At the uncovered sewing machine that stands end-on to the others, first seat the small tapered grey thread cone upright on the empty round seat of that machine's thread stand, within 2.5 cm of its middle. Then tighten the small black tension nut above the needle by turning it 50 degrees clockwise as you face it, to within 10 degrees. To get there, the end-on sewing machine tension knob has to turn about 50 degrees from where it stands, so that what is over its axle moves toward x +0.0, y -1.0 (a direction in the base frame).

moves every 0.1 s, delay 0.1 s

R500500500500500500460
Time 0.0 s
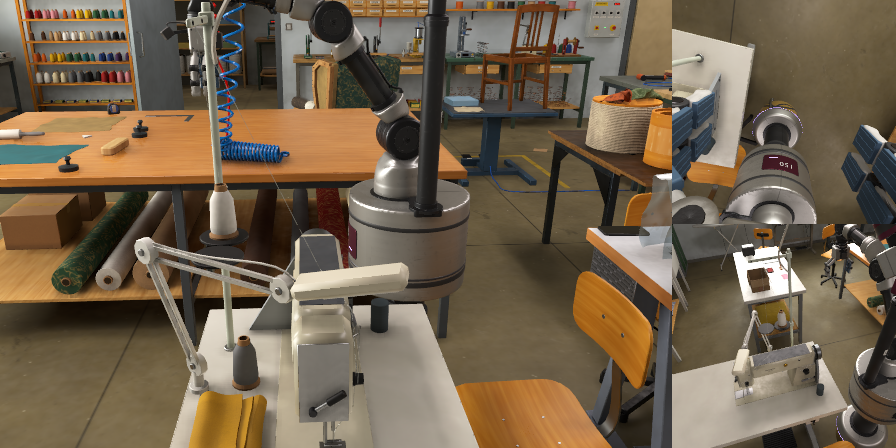C521 R420556628500600500495500600120e497515644

R503504495499499501460
R509511487498497504460
R516519478498495507460
R523526470497494510460
R526530466496493511500
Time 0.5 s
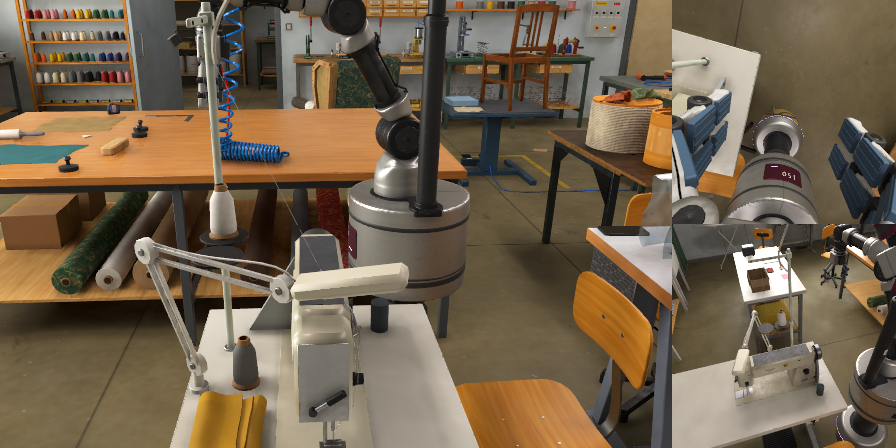C521 R426564620491600497488502599090e510508644

R527531464495492512500
R527532462495491512500
R527532462495491512500
R527532462494491512500
R527531462494491511500
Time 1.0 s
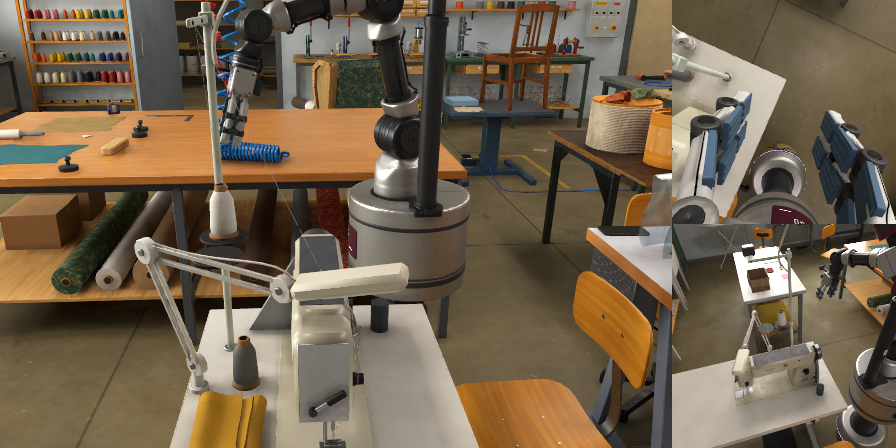C521 R441581600471595485472506596068e530502646

R526532461494491511500
R525533460494490511500
R524532460494489510500
R524531460494489510500
R522531460494488509500
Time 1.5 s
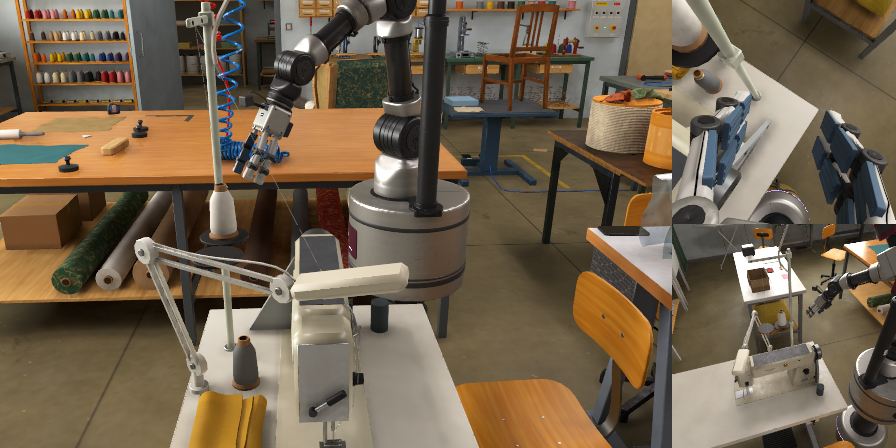C521 R454598580457585470454508588068e535501645

R519530462493488507500
R514526468494489505500
R510521474495491504500
R507514483497494503500
R503506491498497501500
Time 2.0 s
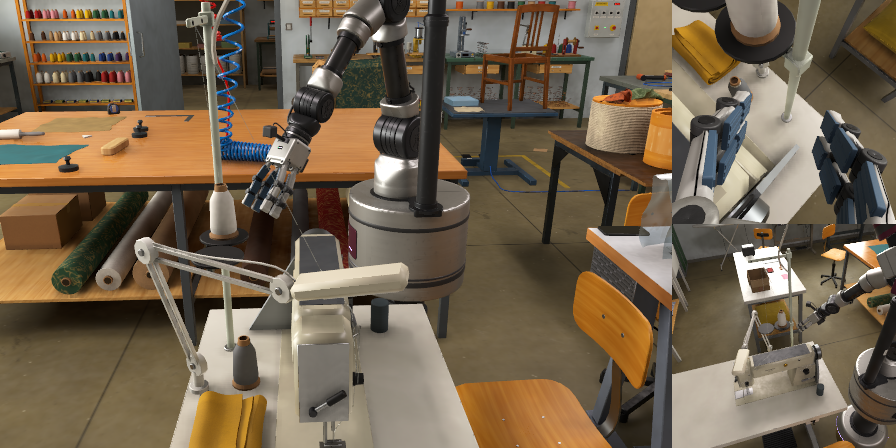C521 R461610565456577454438511578068e530503637

hold
R501500499
hold
hold
R502505495497498501500
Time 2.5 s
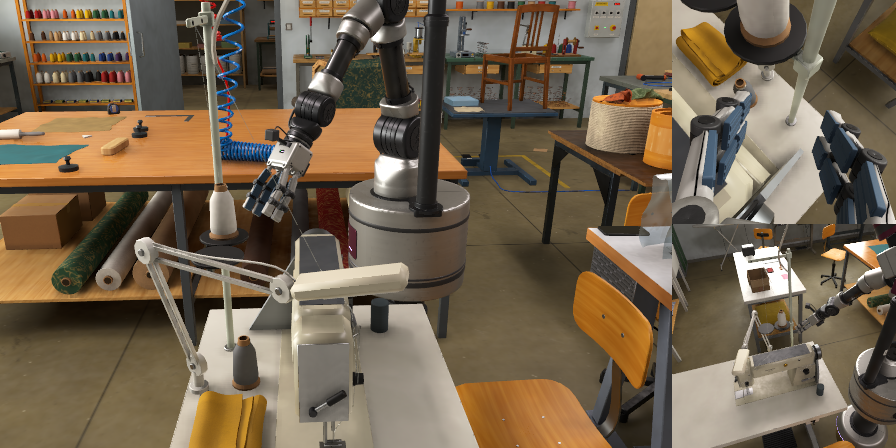C521 R461610564456577453438511577068e529503637

R505509490493495502500
R507513484490491501500
R507515480488488499500
R503519475487486498500
R497521471488485498500
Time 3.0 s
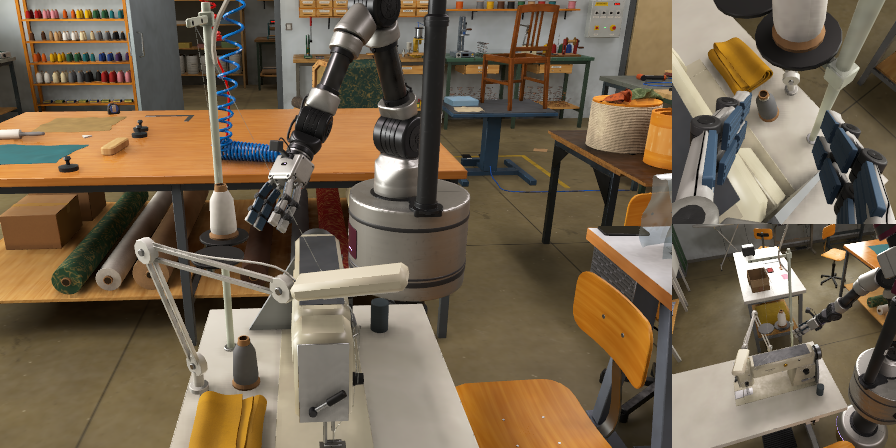C521 R464617555466567434426524563068e520507630

R493524469490486500500
R490527470492488501500
R489528472494490502500
R488529474495492503500
R489529476495493503500
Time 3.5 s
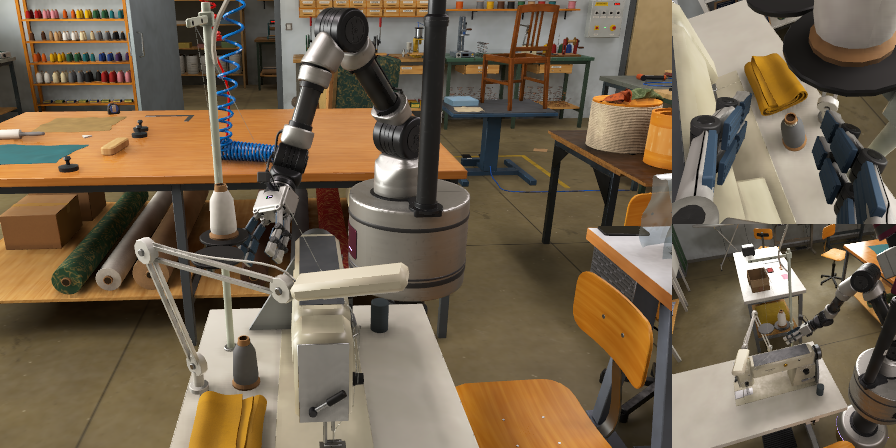C521 R460631540481556420414530542068e501522616

R490529477496493504500
R491529476496493505500
R492529475496493506500
R493526476497494506500
R495519480498496505500
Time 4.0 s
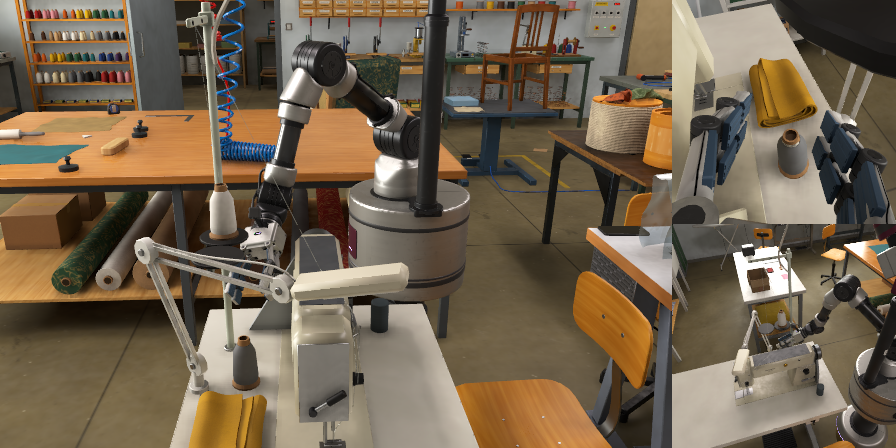C521 R456646527487549414408526528068e490540605

R497510488499498503500
hold
hold
hold
R499505486499498502500
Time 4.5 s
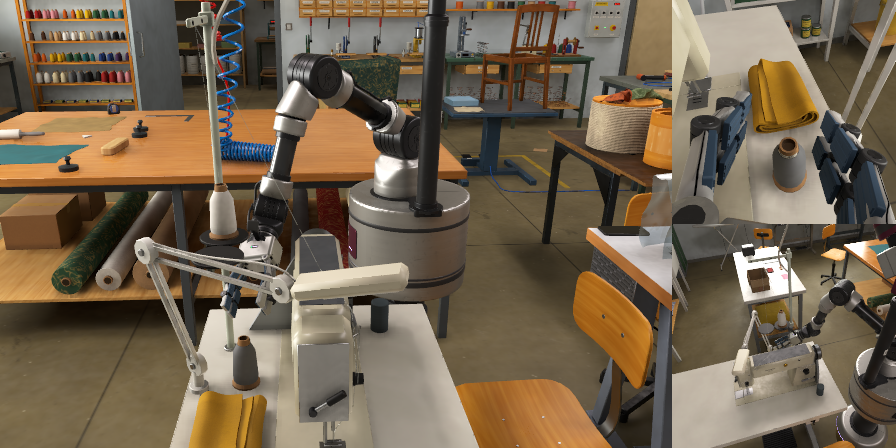C521 R455648524488548413407524526068e488543603

R498509472498496504500
R499509462497494506500
R500506461497493507500
R501504470498492509500
R500505482500493511500
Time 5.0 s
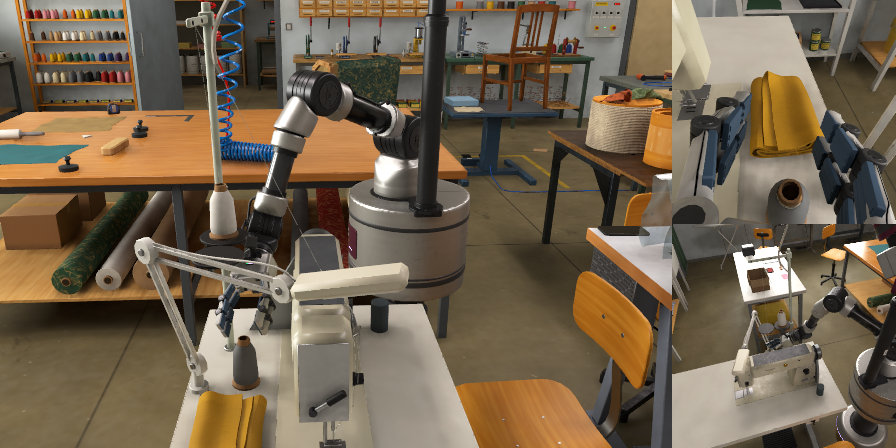C521 R455652508493543410402514515068e488554595

R497511496504497510500
R494520505508500507500
R495528511509500504500
R496534515507500502500
R498533516505500501500
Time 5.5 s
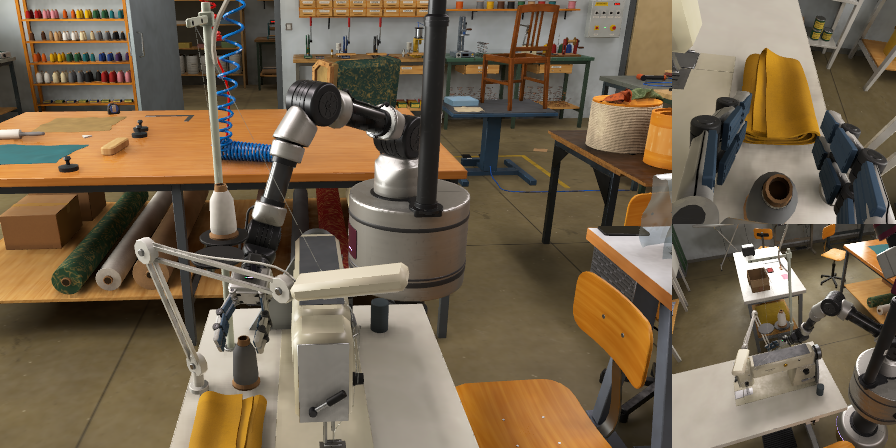C521 R453663510490552415401501512068e487559594

R500530516505499501500
R501526514504499500500
R501522512503499500500
R500513507502500500500
hold
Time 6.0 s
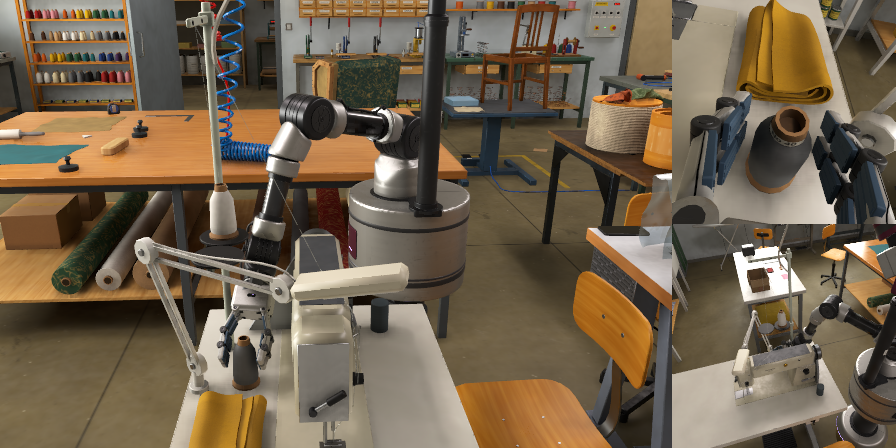C521 R453676517491557418401500511068e484565594

R501500500
R501499500500500500478
hold
hold
hold
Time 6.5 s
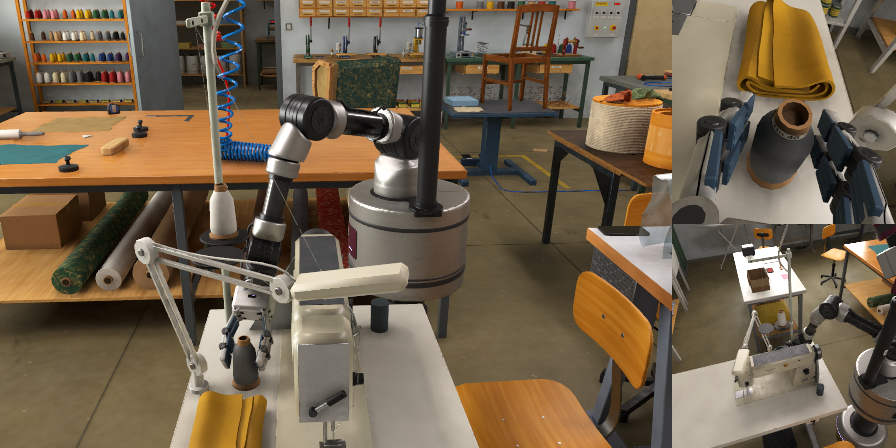C521 R453676517491557419401500511054e484565594

hold
R500500500500500500494
hold
hold
hold
R500496502
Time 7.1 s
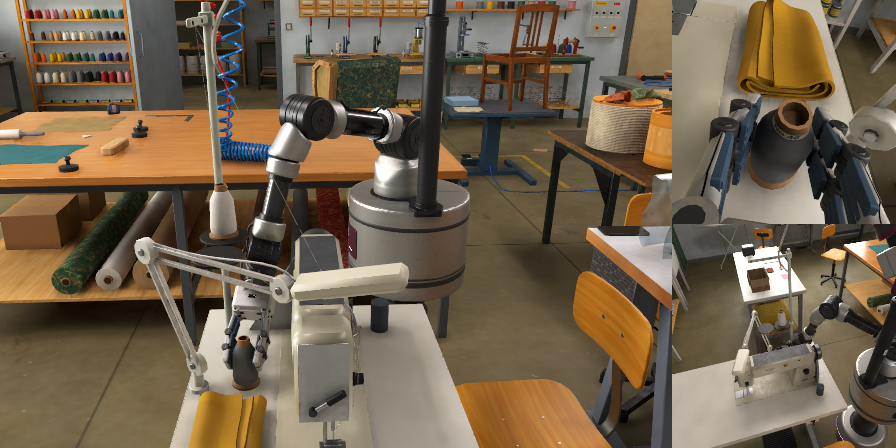C521 R453676517491557419401500511049e484565594

R500491504
R500486506
R501486508
R501490505
R500496502
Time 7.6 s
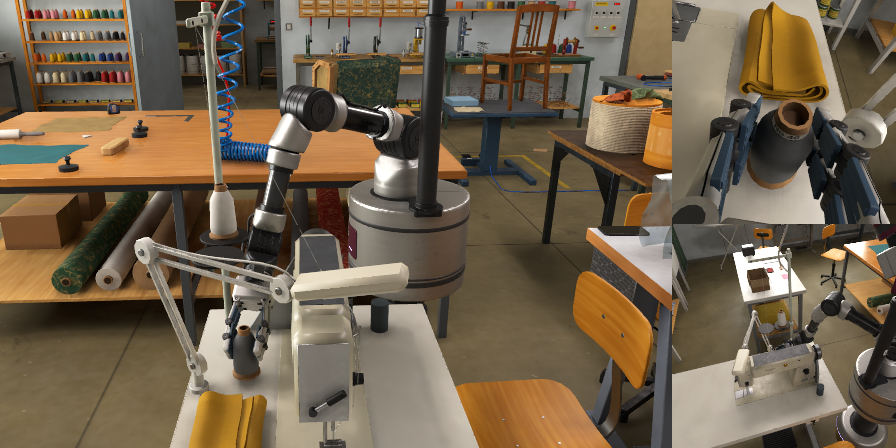C521 R453670520491557419401500511049e485559596

hold
hold
hold
R502488507
R505475514
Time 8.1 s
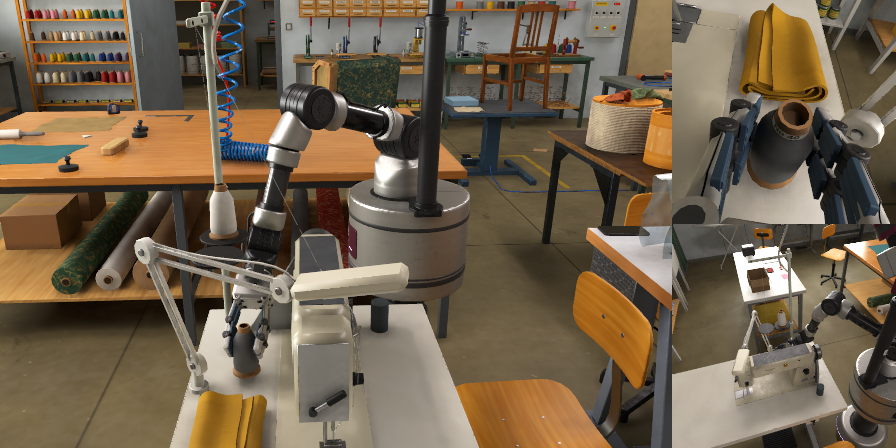C521 R453669520491557419401500511049e485558597

R506466520
R506464523
R506463525
R506463527500501499500
R506464528500502500500
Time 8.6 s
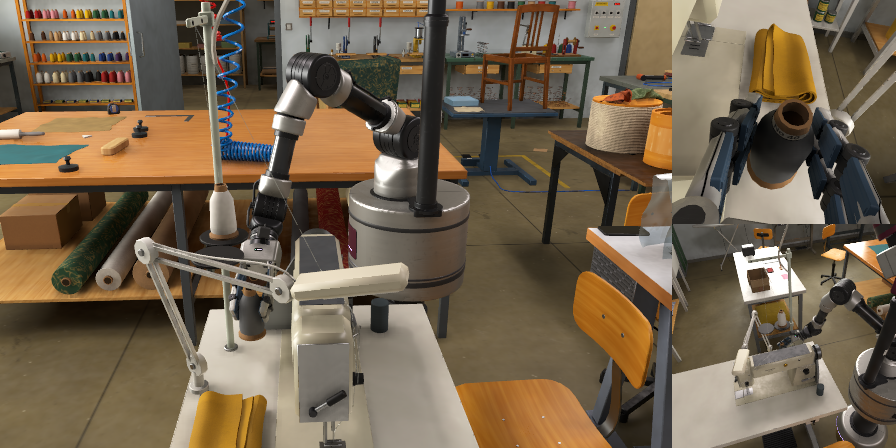C521 R456650533490557419401500512049e489539607

R505466528500502500500
R505467528
R505467529500502500500
R506468528500503500500
R506467527500503500500
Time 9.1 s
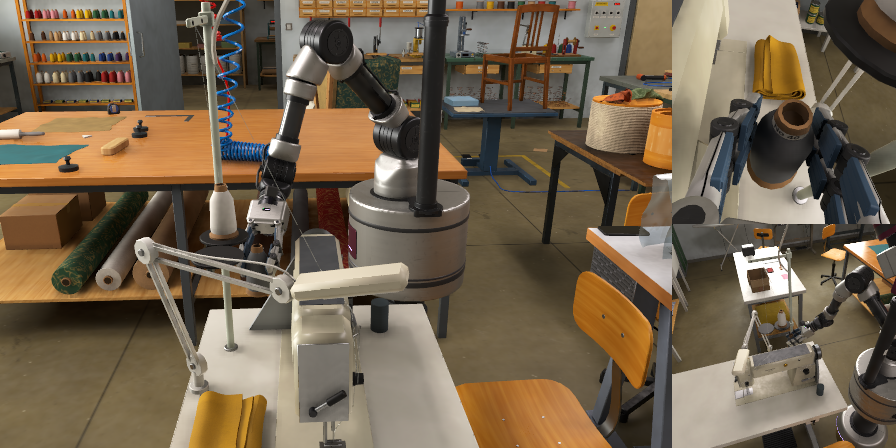C521 R459632548486557419401500517049e498522620

R506466524500503500500
R505464520500504500500
R507460514500504500500
R509454507500505500500
R511452495500506500500
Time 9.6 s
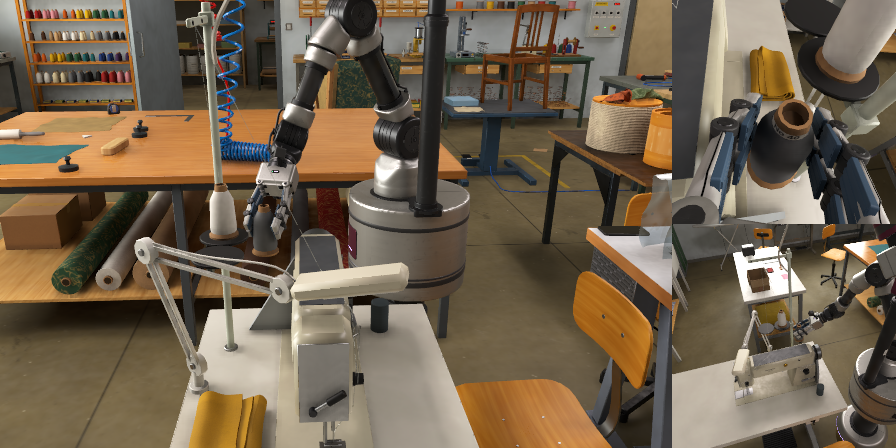C521 R463612557480557421403500524049e515508634

R512452482500506499500
R511454472500506499500
R509457465499507500500
R504463460499508500500
R498468456499510500500
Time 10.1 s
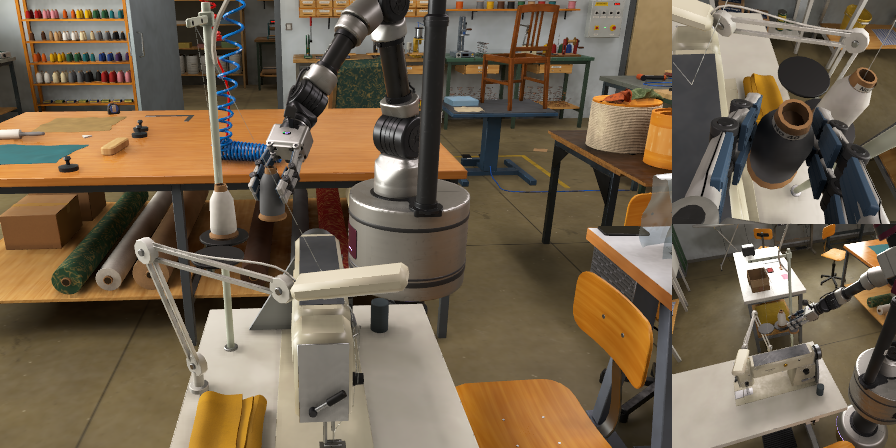C521 R468590543470558424407500537049e531503639

R489476455499512499500
R483484456499514499500
R479493461500515500500
R477499468500516500500
R477503475499515500500
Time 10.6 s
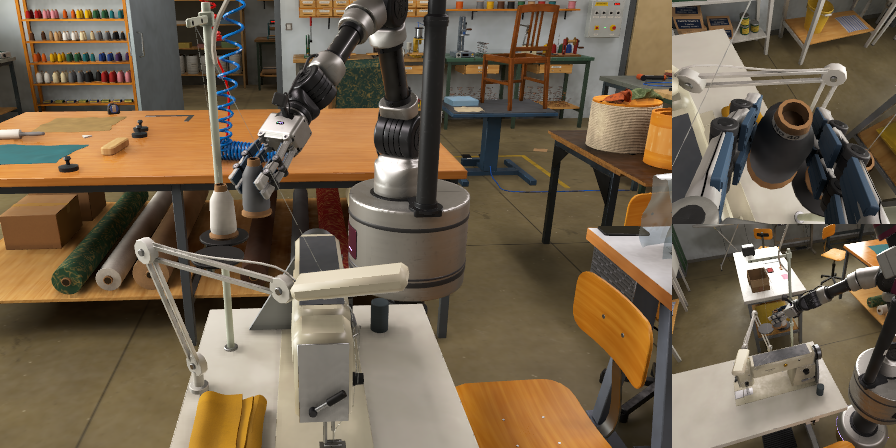C521 R459583521452558434419501559049e528507625

R477507480499515501500
R478512484500515501500
R479516486500515500500
R480518489500514500500
R483518491500513500500
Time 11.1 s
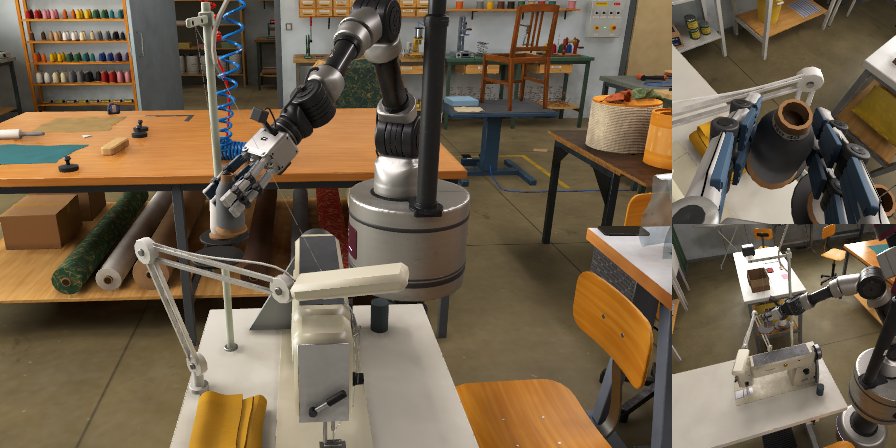C521 R448589512436558449438501579049e523515610

R487517493500511501500
R490516494501509501500
R494514497
R498512499500502500500
R500510501
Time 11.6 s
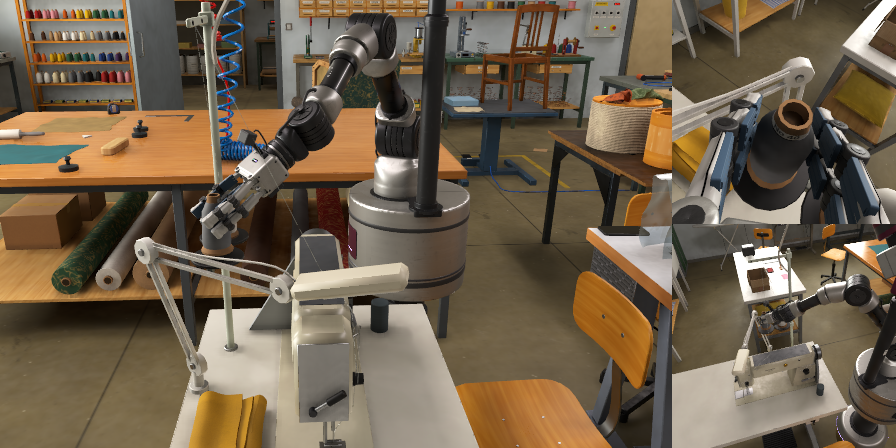C521 R444597509429557458449500586049e520522602

R501507500
hold
hold
hold
hold
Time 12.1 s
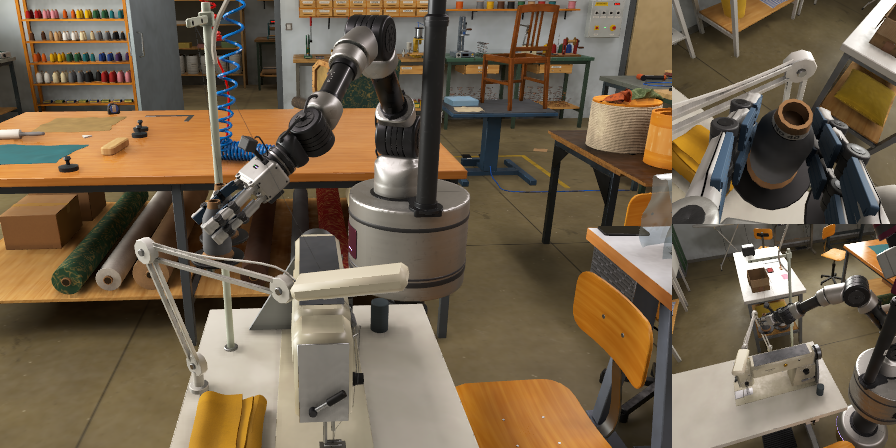C521 R444598509429557458449500586049e520522601

R500501500500500500519
hold
hold
hold
hold
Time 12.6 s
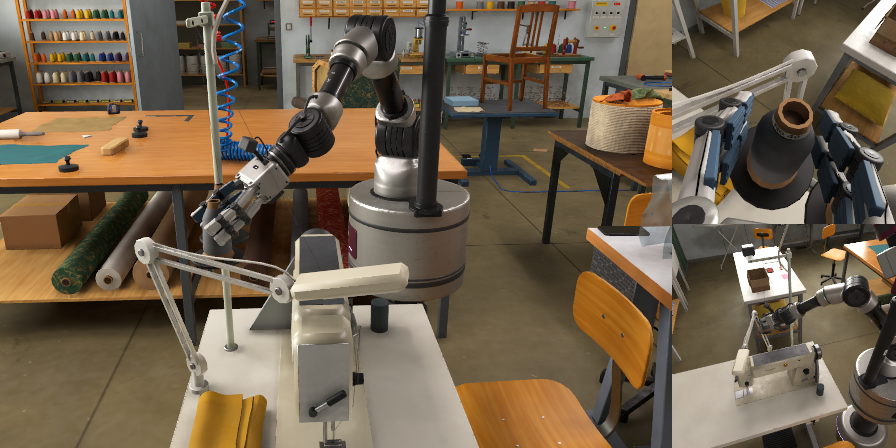C521 R444599509429557458449500586068e520522601

hold
R505500503500499498500
R515501507499499496500
R523502510498498495500
R525503511498497494500
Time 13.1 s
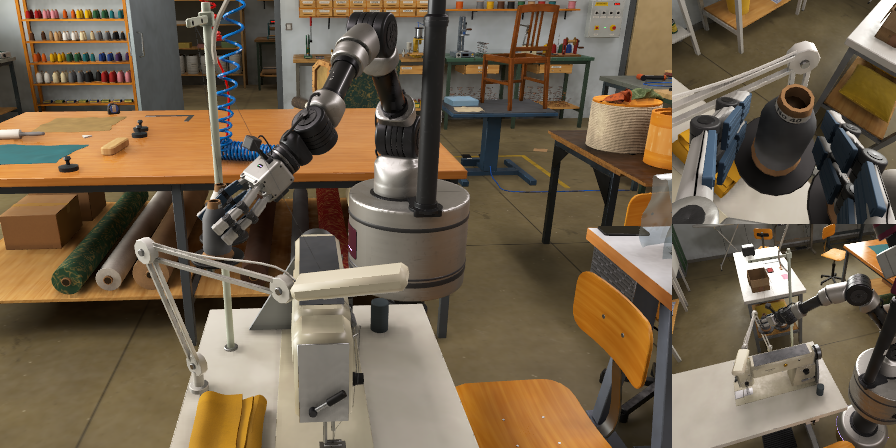C521 R449599512433560456448504585068e522519604

R526506513498497492500
R527507515498496490500
R528509516497495489500
R528510517496495488500
R528511518495494486500
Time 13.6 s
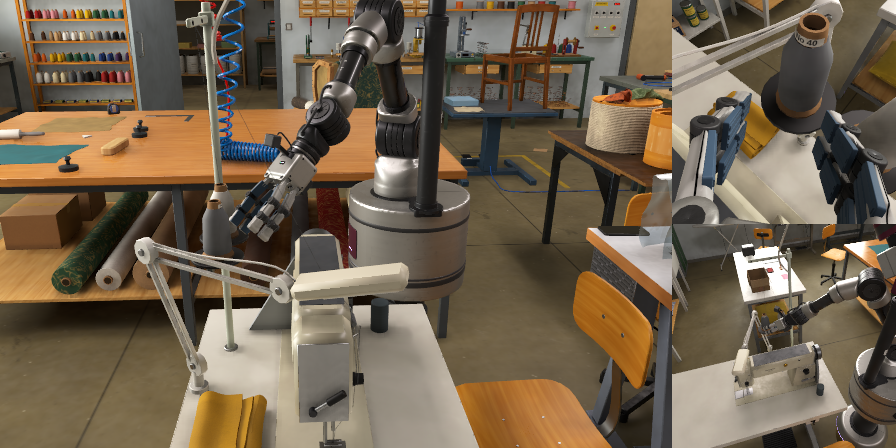C521 R464603520448568448443518581068e526512613

R528510519494493485500
R529508518493493484477
R530506516492494484500
R533504509491494484500
R536502501490494484500
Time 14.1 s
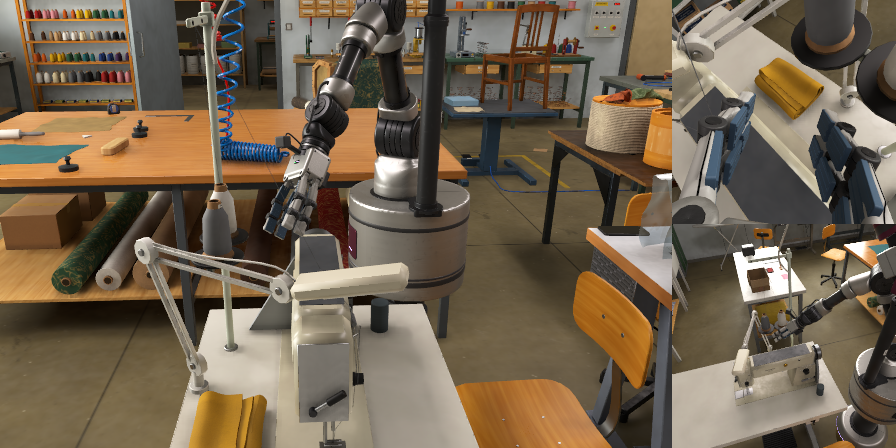C521 R480606528474571434443544570053e528507624

R537501492489494484500
R538500483489495484500
R538500475489495484500
R537501468489495484500
R537505463489497484500
